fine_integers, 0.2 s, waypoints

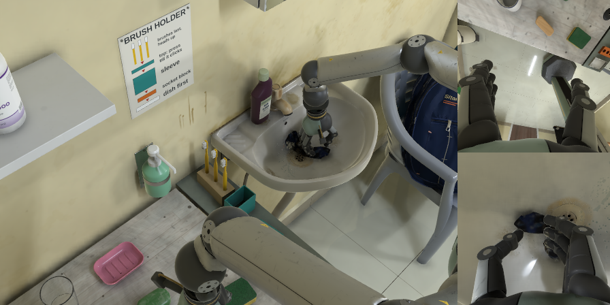R 568 -374 9, -14 -12 -98, 74 65 -18, 34, tips 0 -27 145, 23 25 146, 0 25 147, -23 25 146. L 460 446 338, 0 0 -100, 0 -100 0, 126, tips 0 76 145, 23 -74 147, 0 -74 147, -23 -74 147. Base. Camera 233 755 1259, 34 -57 -75, -85 -53 1
56782,-37432,904,-12589,-27831,2590,3395,0,-2666,14461,2303,2494,14642,0,2498,14672,-2303,2509,14641,45988,44630,33830,31398,0,-33,12610,0,7574,14486,2303,-7408,14653,0,-7408,14653,-2303,-7408,14653,0,0,0

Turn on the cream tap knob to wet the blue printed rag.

56966,-37492,919,-12586,-27839,2589,3384,0,-2645,14462,2303,2543,14635,0,2543,14673,-2303,2497,14624,46002,44637,33824,31407,-1,-20,12610,0,7574,14486,2303,-7410,14652,0,-7410,14652,-2303,-7410,14652,4,3,3
